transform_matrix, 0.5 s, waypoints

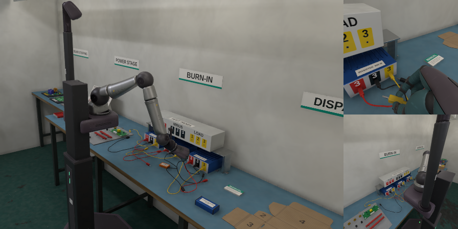R 401 -436 125, 44 33 -84, 62 -79 1, 1, tips 15 36 124, 16 58 125, 7 45 63, -10 41 57, -22 41 51. Base. Camera -727 -1516 887, 65 70 -29, 74 -67 5
matrix: 0.654 0.616 0.439 0.401 0.522 -0.788 0.328 -0.436 0.548 0.015 -0.837 0.125; gripper: 0.001; thumb: 0.015 0.036 0.124; index: 0.016 0.058 0.125; middle: 0.007 0.045 0.063; ring: -0.010 0.041 0.057; little: -0.022 0.041 0.051
base: 0.000 0.000 0.000

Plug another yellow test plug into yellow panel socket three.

matrix: 0.862 0.033 0.505 0.475 0.029 -0.999 0.015 -0.440 0.506 0.002 -0.863 0.171; gripper: 0.000; thumb: 0.017 0.052 0.119; index: 0.019 0.043 0.119; ring: -0.010 0.042 0.057; little: -0.022 0.042 0.050
